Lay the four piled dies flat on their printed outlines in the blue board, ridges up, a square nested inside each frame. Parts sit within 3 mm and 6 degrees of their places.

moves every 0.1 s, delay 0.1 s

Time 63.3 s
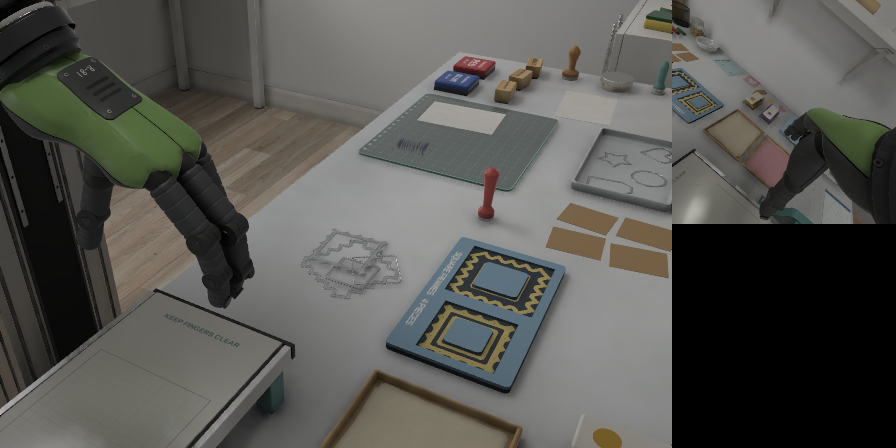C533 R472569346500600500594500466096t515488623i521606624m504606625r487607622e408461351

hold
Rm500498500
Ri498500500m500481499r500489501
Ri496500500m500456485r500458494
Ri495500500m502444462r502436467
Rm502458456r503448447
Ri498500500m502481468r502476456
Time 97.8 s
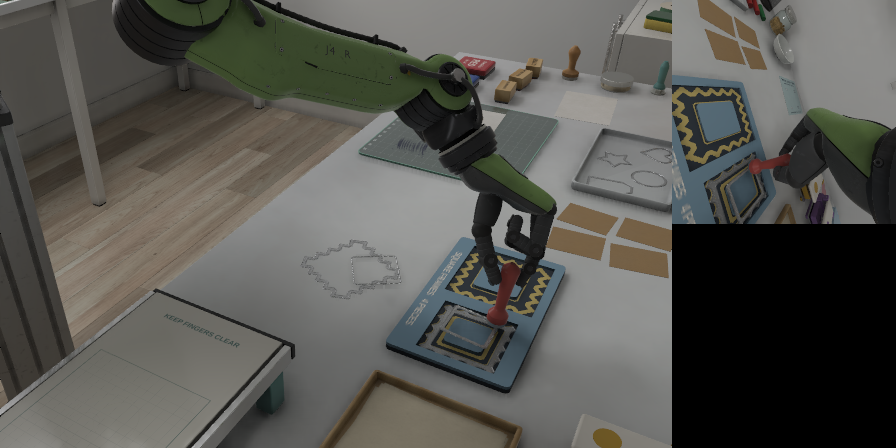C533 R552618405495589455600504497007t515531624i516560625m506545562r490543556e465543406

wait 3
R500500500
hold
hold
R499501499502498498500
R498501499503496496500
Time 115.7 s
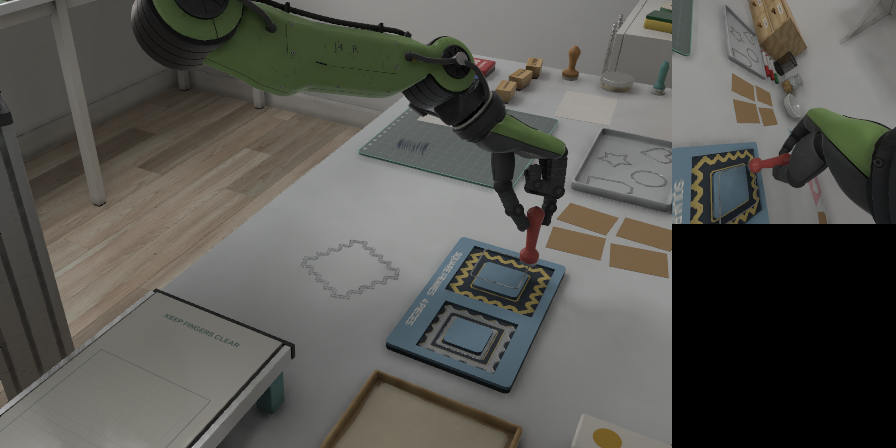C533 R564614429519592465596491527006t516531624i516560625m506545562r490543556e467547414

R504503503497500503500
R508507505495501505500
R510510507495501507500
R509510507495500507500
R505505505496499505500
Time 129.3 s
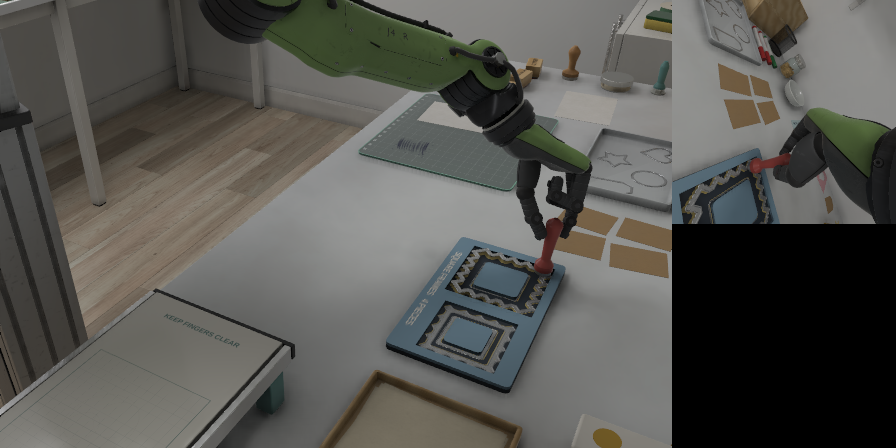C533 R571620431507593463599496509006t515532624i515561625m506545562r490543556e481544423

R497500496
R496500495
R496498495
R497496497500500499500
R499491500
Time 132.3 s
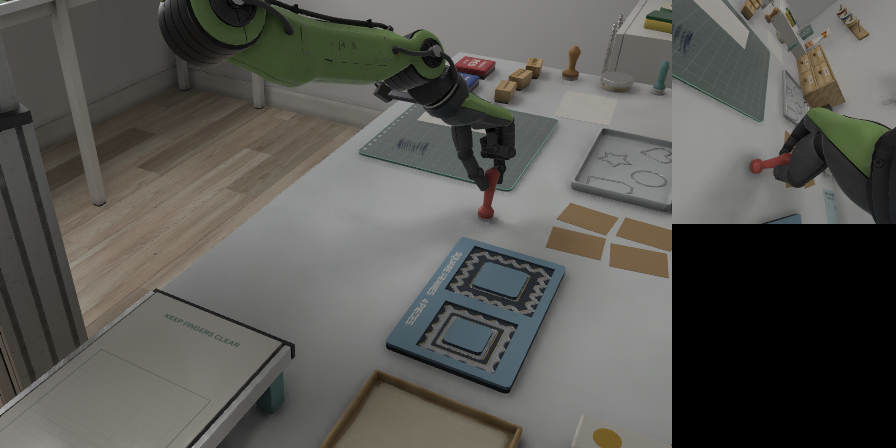C533 R559622469526592470582495557006t514532624i515561625m506545562r490543556e469553431

R500502499
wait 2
Rt501505499i501495499
R500502499t501500500i500499500
Rt500498500i500501500
Rt500497500i500503500
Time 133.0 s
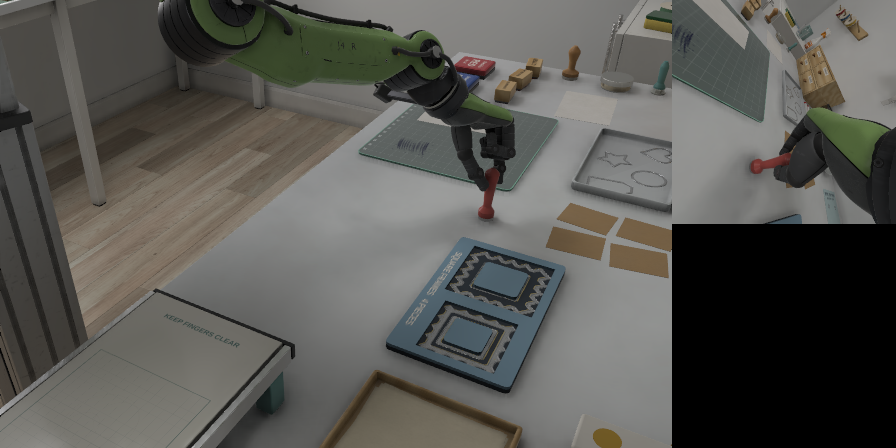C533 R559622469526592470582495557007t514531624i515561626m506545562r490543556e469553431

Rt500496500i500504500
Rt500492500i499509500m500500502r500499502
Rt501488501i500514500m500499507r500498506
Rm500499505r500498508
Ri500507500m500500506r500498506
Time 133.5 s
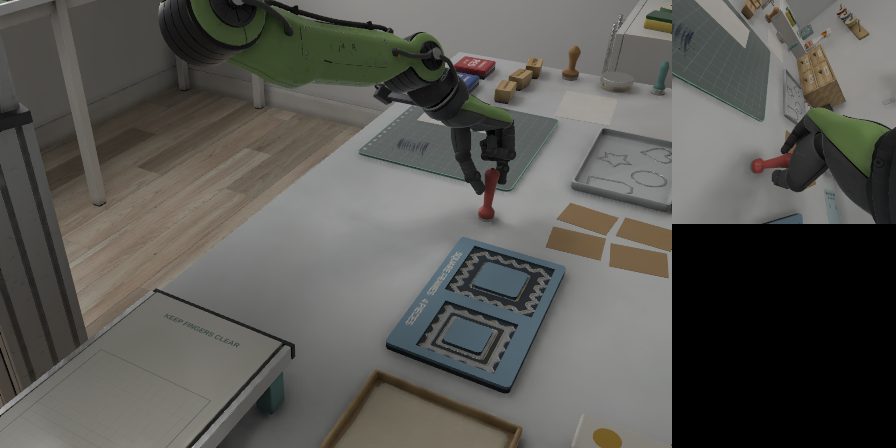C533 R559623469526592470582495557023t515521624i515574626m506544566r490541559e469553431

Rt500497500m500500506r500499505
hold
hold
hold
Rm500500501
R500497500499500500500
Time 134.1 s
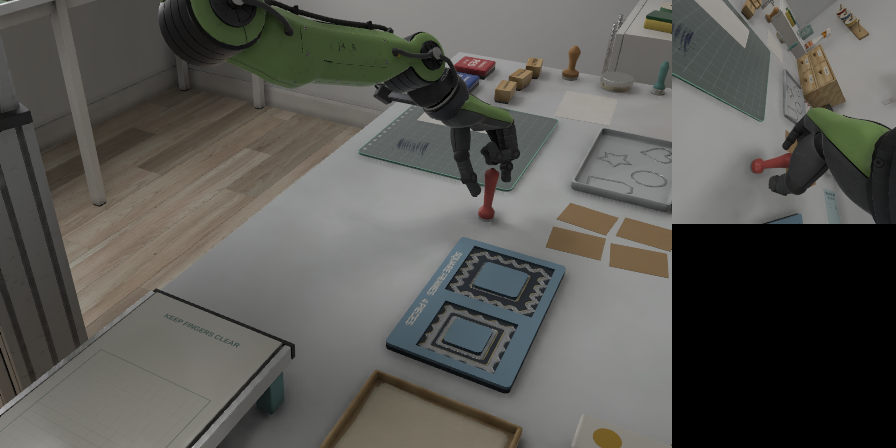C533 R559623469526592470582495557030t515516625i515578626m506544574r490540566e469553431

R500493499
R500485500499500499500
R499475500499500499500
R498467501499501498500
R498464501499501498500
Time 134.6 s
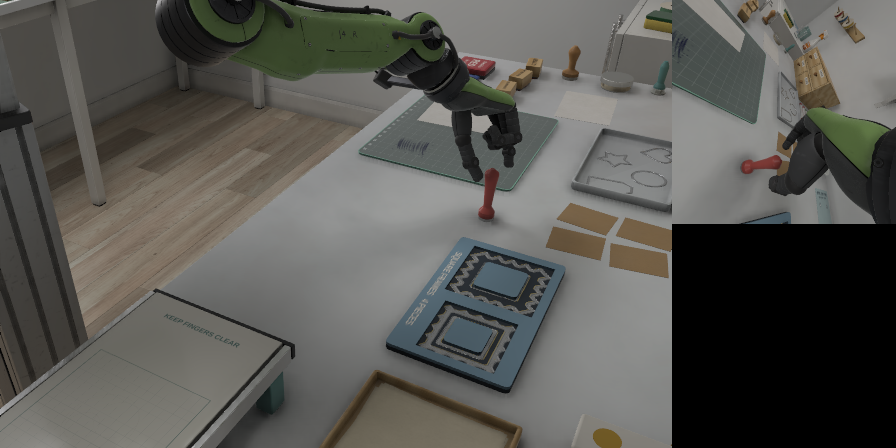C533 R559615469527591469582495557030t515516625i515578626m506544574r490540566e469552428

R498473501499500498500
R499487501
hold
R500500500
hold
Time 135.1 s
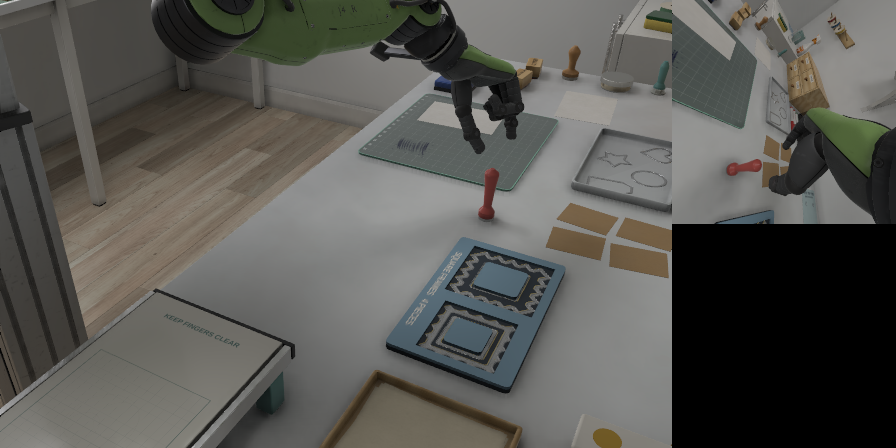C533 R558606469529590468582494557030t515516625i515578626m506544574r490540566e470549422

hold
hold
hold
hold
hold
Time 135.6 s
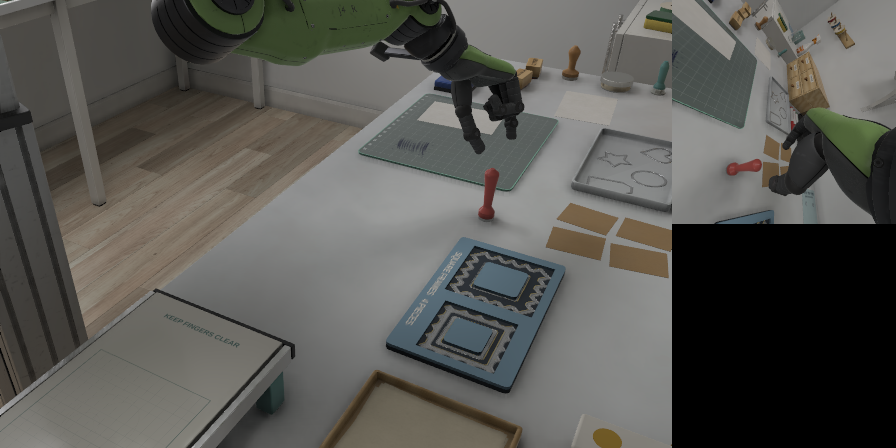C533 R558606469529590468582494557030t515516625i515578626m506544574r490540566e470549422

done
